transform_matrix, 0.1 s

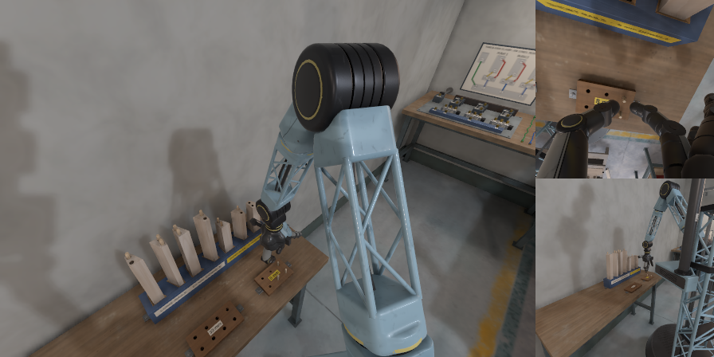R 556 94 87, 4 -6 -100, 72 -69 7, 16, tips 0 -21 176, 30 124 157, 0 19 178, -30 123 159. Base. Camera 25 192 908, 76 -10 -64, -13 -99 0
matrix: 0.696 0.717 0.039 0.556 0.718 -0.694 -0.055 0.094 -0.013 0.066 -0.998 0.087; gripper: 0.016; thumb: 0.000 -0.021 0.176; index: 0.030 0.124 0.157; middle: 0.000 0.019 0.178; ring: -0.030 0.123 0.159
base: 0.000 0.000 0.000

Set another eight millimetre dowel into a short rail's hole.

matrix: 0.697 0.716 0.044 0.549 0.717 -0.695 -0.058 0.086 -0.011 0.072 -0.997 0.070; middle: 0.000 0.018 0.178; ring: -0.030 0.125 0.157
